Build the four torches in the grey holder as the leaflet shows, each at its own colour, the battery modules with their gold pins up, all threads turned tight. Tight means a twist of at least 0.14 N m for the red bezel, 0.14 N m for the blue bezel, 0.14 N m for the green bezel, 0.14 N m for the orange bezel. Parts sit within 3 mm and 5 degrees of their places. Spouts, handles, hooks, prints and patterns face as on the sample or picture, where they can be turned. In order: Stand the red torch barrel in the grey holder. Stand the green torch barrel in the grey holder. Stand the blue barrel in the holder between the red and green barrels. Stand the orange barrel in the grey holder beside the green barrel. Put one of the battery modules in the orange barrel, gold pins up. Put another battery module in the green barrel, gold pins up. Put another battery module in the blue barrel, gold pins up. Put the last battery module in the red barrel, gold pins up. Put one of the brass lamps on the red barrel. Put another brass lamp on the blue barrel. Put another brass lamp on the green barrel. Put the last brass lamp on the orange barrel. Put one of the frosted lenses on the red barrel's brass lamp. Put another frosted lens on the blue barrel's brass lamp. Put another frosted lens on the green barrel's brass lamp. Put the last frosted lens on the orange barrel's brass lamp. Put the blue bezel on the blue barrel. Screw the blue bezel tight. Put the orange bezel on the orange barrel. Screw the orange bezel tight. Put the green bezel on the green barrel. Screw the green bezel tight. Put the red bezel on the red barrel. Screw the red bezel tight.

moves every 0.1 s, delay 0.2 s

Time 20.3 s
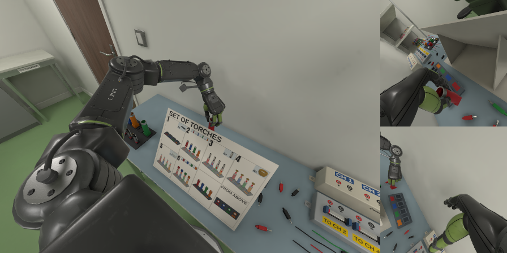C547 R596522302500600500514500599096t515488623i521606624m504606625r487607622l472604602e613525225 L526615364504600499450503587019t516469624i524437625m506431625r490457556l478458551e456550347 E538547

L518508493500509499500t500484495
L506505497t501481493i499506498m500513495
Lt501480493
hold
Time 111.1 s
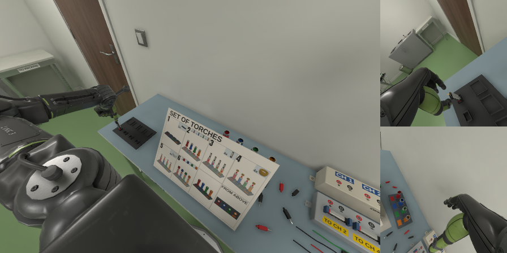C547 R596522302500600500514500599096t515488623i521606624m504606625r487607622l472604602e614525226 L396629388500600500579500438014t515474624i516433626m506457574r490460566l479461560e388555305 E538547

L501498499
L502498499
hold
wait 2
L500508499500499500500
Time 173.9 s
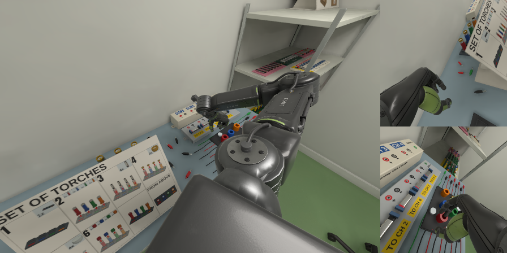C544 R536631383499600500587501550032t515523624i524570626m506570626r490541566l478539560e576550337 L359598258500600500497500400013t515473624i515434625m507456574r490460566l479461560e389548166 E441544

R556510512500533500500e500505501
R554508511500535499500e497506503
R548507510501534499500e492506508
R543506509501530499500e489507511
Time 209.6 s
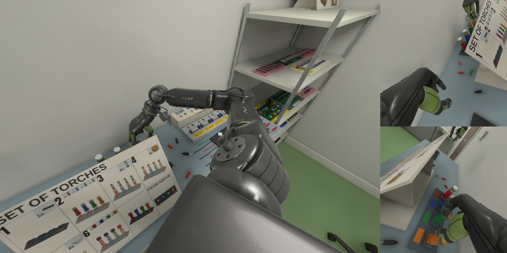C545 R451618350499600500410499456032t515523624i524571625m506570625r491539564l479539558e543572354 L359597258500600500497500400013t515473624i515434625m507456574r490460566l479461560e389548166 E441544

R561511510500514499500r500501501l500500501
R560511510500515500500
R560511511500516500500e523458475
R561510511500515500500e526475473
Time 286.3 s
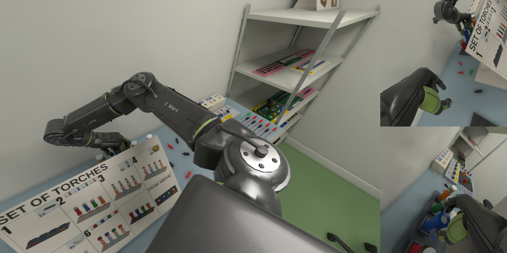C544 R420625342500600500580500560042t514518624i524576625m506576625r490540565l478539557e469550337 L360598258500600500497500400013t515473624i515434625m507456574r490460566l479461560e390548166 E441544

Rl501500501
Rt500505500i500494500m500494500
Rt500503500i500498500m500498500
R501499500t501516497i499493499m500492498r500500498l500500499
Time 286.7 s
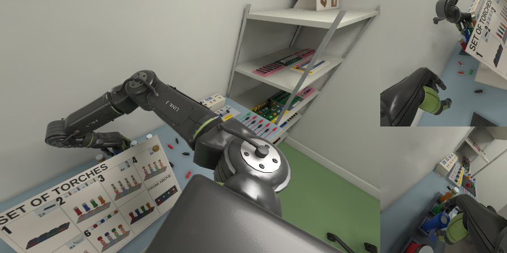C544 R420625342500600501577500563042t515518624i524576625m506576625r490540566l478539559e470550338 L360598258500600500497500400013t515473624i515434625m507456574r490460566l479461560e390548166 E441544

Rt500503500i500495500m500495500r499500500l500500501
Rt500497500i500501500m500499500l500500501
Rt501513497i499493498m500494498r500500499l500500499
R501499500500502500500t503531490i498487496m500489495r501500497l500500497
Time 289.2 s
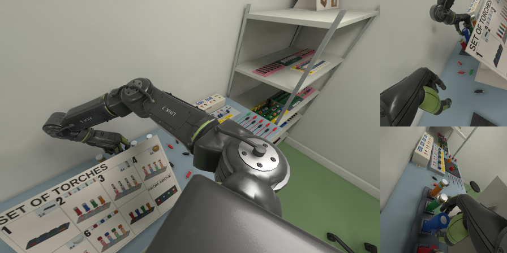C544 R420624342500600500597500526045t513516624i524577625m506576625r490541562l479539555e467552334 L360598258500600500497500400013t515473624i515434625m507456574r490460566l479461560e390547166 E441544

R502489500500479500500e505487503
R502488501499472500500r500501501
R502486501499471500500r500501501l500500501
R502483501500475500500
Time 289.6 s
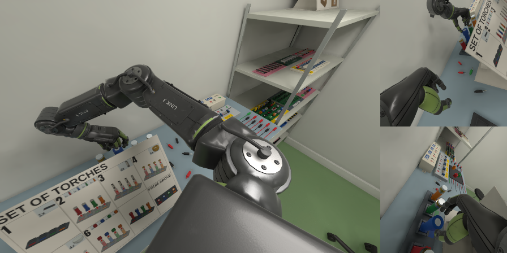C544 R420617342500600500590500544044t515517624i524576625m506576626r490540565l479539559e468545336 L360598258500600500497500400013t515473624i515434625m507456574r490460566l479461560e390547166 E441544

R501481500500486500500
R501481499500498500500
R501488499
hold
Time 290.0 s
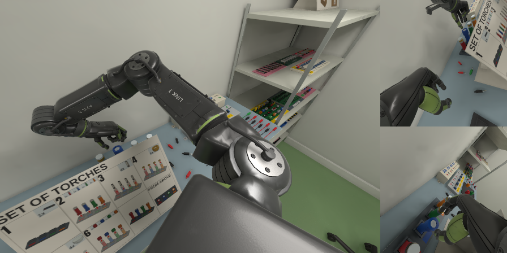C544 R420610342500600500570500572044t515517624i524576625m506576626r490540566l478539560e473538338 L360598258500600500497500400013t515473624i515434625m507456574r490460566l479461560e390547166 E441544

hold
hold
hold
Re496492494
Re494483489
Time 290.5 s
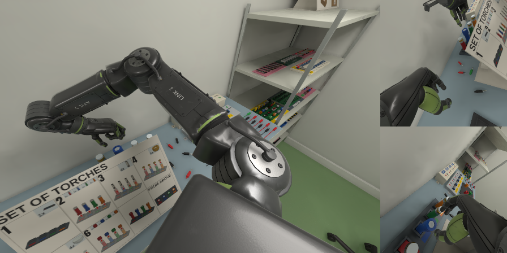C544 R420607342500600500571500571044t515517624i524576625m506576626r490540566l478539560e473536338 L360598258500600500497500400013t515473624i515434625m507456574r490460566l479461560e390547166 E441544

Re493482487
Re493483486
Re493485486
hold
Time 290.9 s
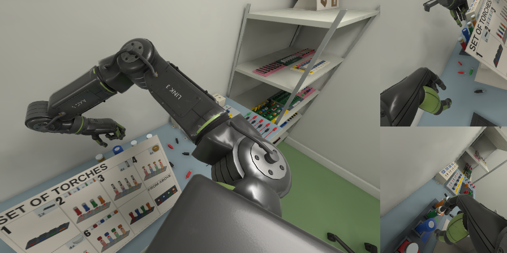C544 R420607342500600500571500571044t515517624i524576625m506576626r490540566l478539560e472530335 L360598258500600500497500400013t515473624i515434625m507456574r490460566l479461560e390547166 E441544

hold
hold
R508492497500494500500
R516484493500486500500e518488511
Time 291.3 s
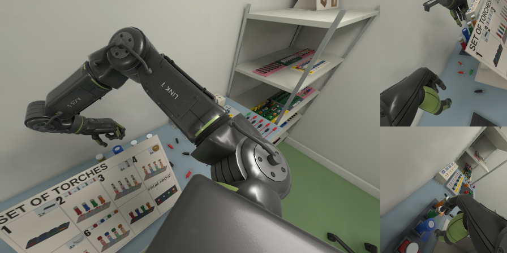C544 R420607342500600500571500571044t515517624i524576625m506576626r490540566l478539560e470526331 L360598258500600500497500400013t515473624i515434625m507456574r490460566l479461560e390547166 E441544

R525473490500478500500
R533468490500471500500
R539468494499467500500e553479522
R545472501499465499500e565492529
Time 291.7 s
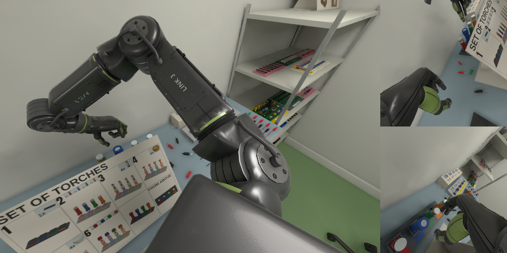C544 R426601339500600500555500583044t515517624i524576625m506576626r490540566l478539560e479520335 L360598258500600500497500400013t515473624i515434625m507456574r490460566l479461560e390547166 E441544

R549481513499467499500
R552491524499469500500
R550500532499474500500
R547507535500479500500
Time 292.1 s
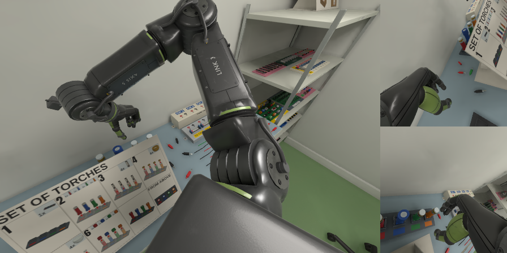C544 R444589340500600500507500600044t515517624i524576625m506576626r490540566l478539560e507515347 L360598258500600500497500400013t515473624i515434625m507456574r490460566l479461560e390548166 E441544

R543511535500483500500
R538513534500486500500
R537515535500488499500
R539517538500489499500e551571478
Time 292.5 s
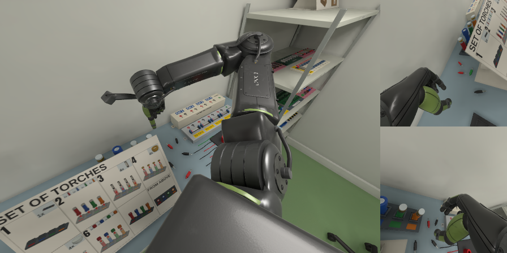C545 R464591355499600500473500596044t515517624i524576625m506576626r490540566l478539560e545535353 L359598258500600500497500400013t515473624i515434625m507456574r490460566l479461560e389548166 E441544

R542518539500491500500e544554470
R545519540500494500500e537539468
R544518537501498500500e527530471
R545519534501503500500e520525474
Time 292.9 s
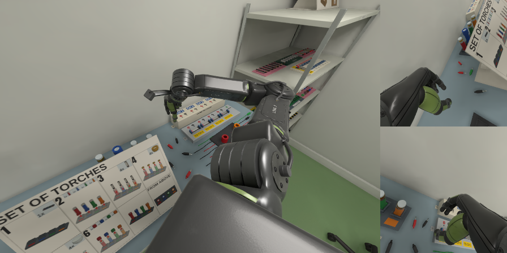C545 R482599372500600499458500591044t515517624i524576625m506576626r490540566l478539560e568564343 L359598258500600500497500400013t515473624i515434625m507456574r490460566l479461560e389548166 E441544

R548520527501511500500e517521475
R551520519500521500500e516519475
R554520510500527500500e514518474
R556520505501528499500e514517472
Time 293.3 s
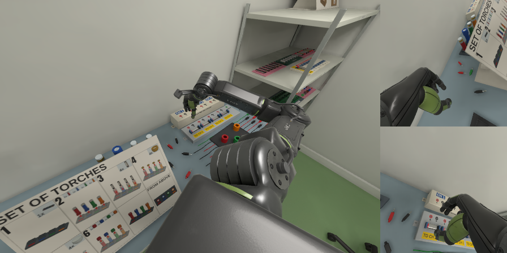C545 R502607388500600500463500593044t515517624i524576625m506576626r490540566l478539560e579576331 L359598258500600500497500400013t515473624i515434625m507456574r490460566l479461560e389548166 E441544

R555521505501523499500e513514472
R554523510500515500500e512512473
R552523515500509500500e509509477
R553524517500507499500e508503482
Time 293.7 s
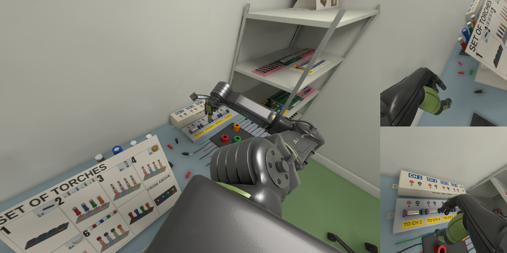C544 R527617392500600500501500600044t515517624i524576625m506576626r490540566l478539560e585584318 L359598258500600500497500400013t515473624i515434625m507456574r490460566l479461560e389548166 E441544

R553524518500508499500e509492489
R552524517501512500500e506494493
R549523515501519500500e501500498
R547523512501525500500e500497504
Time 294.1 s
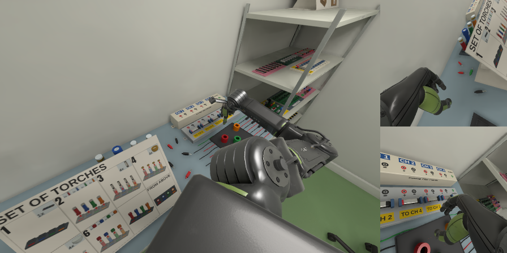C544 R550629399500600499514501599044t515517624i524576625m506576626r490540566l478539560e589584310 L359598258500600500497500400013t515473624i515434625m507456574r490460566l479461560e388548167 E441544

R534519508501522499500
R519515503500515499500
R508508500500508500500
hold
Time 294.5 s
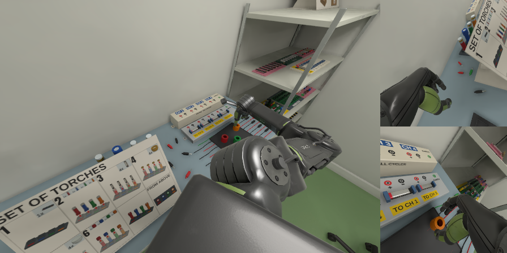C544 R570639405500600500544500590044t515517624i524576625m506576626r490540566l478539560e589583311 L359597258500600500497500400013t515473624i515434625m507456574r490460566l479461560e388548167 E441544

hold
hold
hold
hold
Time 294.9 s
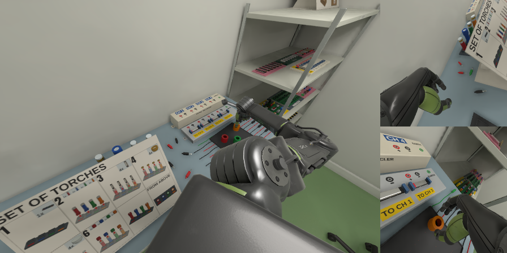C544 R572641405500600500550500587044t515517624i524576625m506576626r490540566l478539560e588584312 L359597258500600500497500400013t515473624i515434625m507456574r490460566l479461560e388548166 E441544

R498498499
hold
hold
hold
R502508498
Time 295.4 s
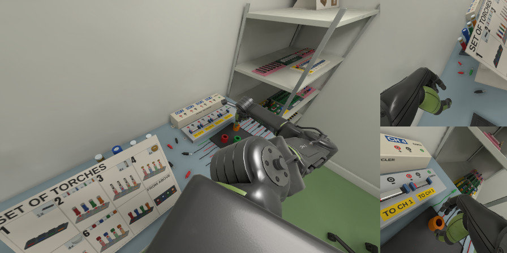C544 R571641405500600500550500587044t515517624i524576625m506576626r490540566l478539560e588584312 L359597258500600500497500400013t515473624i515434625m507456574r490460566l479461560e388548167 E441544

R504516497
R503517497e501495502
R502513498
R500507499
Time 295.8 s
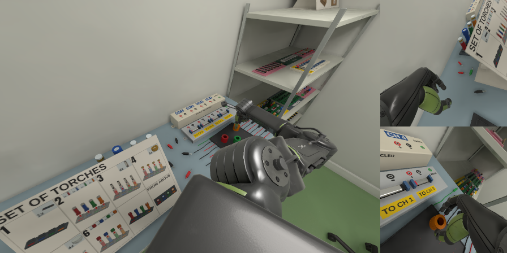C544 R572645405500600500550500587044t515517624i524576625m506576626r490540566l478539560e588584312 L359598258500600500497500400013t515473624i515434625m507456574r490460566l479461560e388548167 E441544

hold
hold
hold
hold
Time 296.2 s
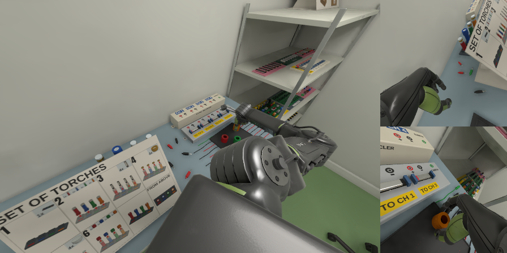C544 R572649404500600500550500587044t515517624i524576625m506576626r490540566l478539560e588583313 L359598258500600500497500400013t515473624i515434625m507456574r490460566l479461560e388548166 E441544

hold
R501498498
hold
R501499499
R501499499
hold
Rt500505500i500495500m500494499
hold
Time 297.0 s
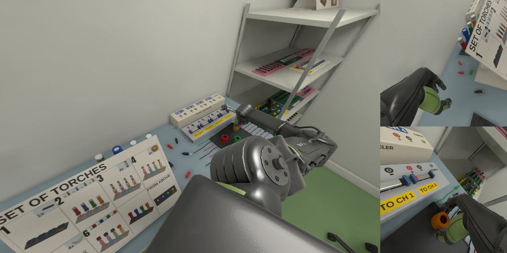C544 R573649404500600500550500587044t515517624i524576625m506576626r490540566l478539560e588583312 L359598258500600500497500400013t515473624i515434625m507456574r490460566l479461560e388548167 E441544

Ri500496500m500495500
Rt500504500i500496500
Rt500499500i500501500m500501500
Rt501513498i499494499m500494498r500500499l501500499
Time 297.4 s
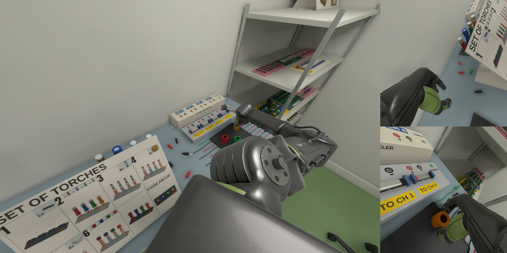C544 R573649404500600500550500587034t515521624i524571625m506570625r490540566l478539560e588583312 L359598258500600500497500400013t515473624i515434625m507456574r490460566l479461560e388548167 E441544

R500498499t502525493i499488497m499488496r500500497l501500497
R500494499t503530490i498484496m499486495
R500489499t503524492i498486496m500490496r500500497l501500497
R500483499t502520494i498487497m500491497r500500497
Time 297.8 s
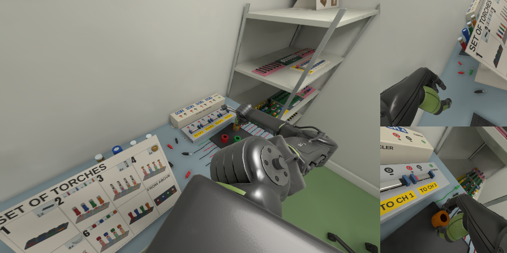C544 R573649404500600500550500587028t515526624i524571625m506567624r490540564l479539558e588583312 L359598258500600500497500400013t515473624i515434625m507456574r490460566l479461560e388548166 E441544

R500481499t502516496i499489498m500492498l500500498
R500486499t501513497i499491498m500494498r500500497l500500498
Rt501509498i499492499m501496499l500500498e500502498
Rt501506499i499494499m501498499r500501497l500501498
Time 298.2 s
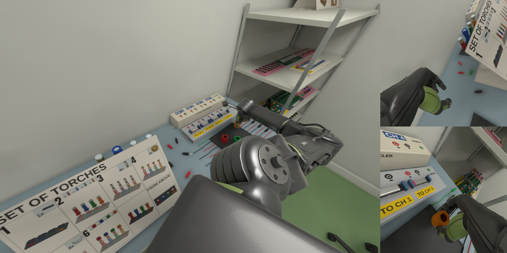C544 R573642404500600500550500587028t515525624i524571625m506567625r490540561l479539555e590580312 L359598258500600500497500400013t515473624i515434625m507456574r490460566l479461560e388548167 E441544

Rt501505499i499495499m500499500
R499498498t501503499i499497499m500499500r499502499l500501499
R494491496500498500500m500500501r499501501l500501501
R486484493500496500500m500499500r500500502l500500502
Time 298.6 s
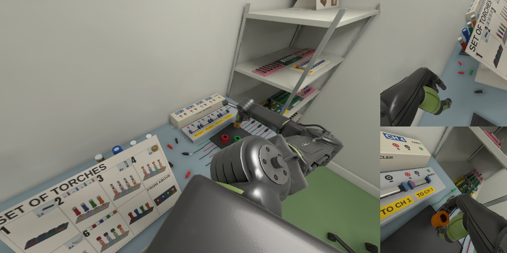C545 R573642404500600500550500587030t515524624i524570625m506567625r490541557l479540553e589581312 L359598258500600500497500400013t515473624i515434625m507456574r490460566l479461560e388548166 E441544

R472481489500491500500t501508499i499494499m500497499l500500501e503496497
R459480484500487500500t501511498i499493499m500496498r500501499l500500499e502497498
R452481482500485500500t501512498i499492499e501497500
R449482481500484500500t501511498i499493499r500501498l500501498e500495504
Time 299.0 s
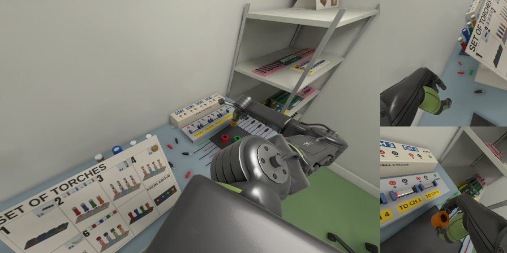C544 R563636401500600500541500591030t515524624i524570625m506567625r490541559l478541554e590579311 L359598258500600500497500400013t515473624i515434625m507456574r490460566l479461560e388548166 E441544

R446483480500483501500t501509498r500501498e498494508
R447484481500483501500t501507499i499495499m500498500e497493511
R446484480500483501500t501506499m500499500e493494516
R447485480500484500500t501505499i499496499r500499501e491495519
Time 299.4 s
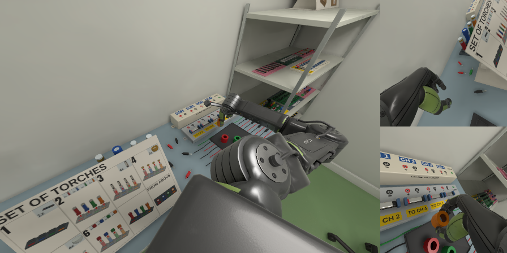C544 R540628393500600500517500599029t515524624i524570626m506567625r490543557l478542552e591577312 L359598258500600500497500400013t515473624i515434625m507456574r490460566l479461560e389548167 E441544

R446485480500483500500t501504499m500499499l501499501e489494522
R447486481499483501500t501503499i500497499r500499502l501499502e487490525
R447486481499483501500t501504499i500496499r500499502l501499502e483488528
R448486480500482501500t501508499i500495499e479486529
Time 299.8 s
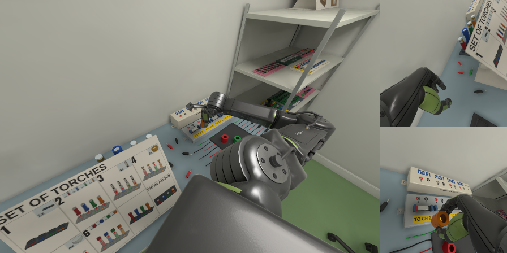C544 R516622385500600500491500600030t515523624i523570626m506567625r490542557l478541552e587574321 L359598258500600500497500400013t515473624i515434625m507456574r490460566l479461560e389548167 E441544

R447486480500482501500t501513498i499493499m500497500r500501499l500501500
R447486480500482500500t501514497i499492498m500496499l500501498
R447487480500482500500i499491498m500495498r499501498
R446488480500482501500t501509498i499493498m500496498r499501498
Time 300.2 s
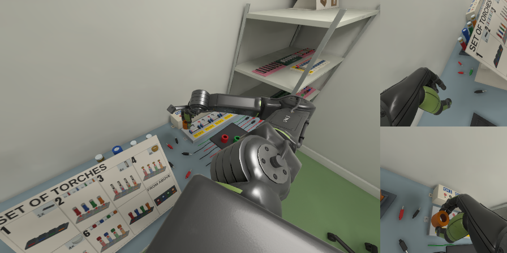C544 R492617377499600500465500594029t515525624i524570626m506567625r490542558l478541553e578568334 L359598258500600500497500400013t515473624i515434625m507456574r490460566l479461560e389548166 E441544

R446489480500482501500t501507499i499494499m500497500
R448490480500482501500m500498500
R450492481500482501500t502507499
R456495483500484500500t502506499i499495499m500499499r500499501
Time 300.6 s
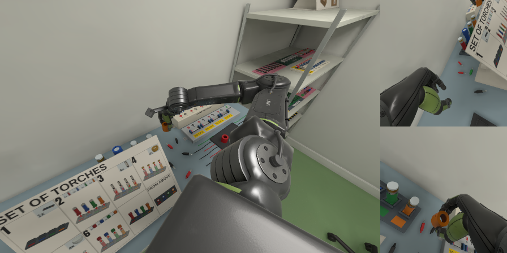C545 R468612369499600500441500580029t514524624i524570625m506567625r490543556l478541552e563556348 L359598258500600500497500400013t515473624i515434625m507456574r490460566l479461560e389548166 E441544

R469500488499489500500t501504499i499496499r500499502l500500501
R483505493500494501500t501503499i499497499m501500500r500499503l501499502e482498505
R493503496r500499503l501499503e492501502
Rt501507499i499495499m500499500e497502501
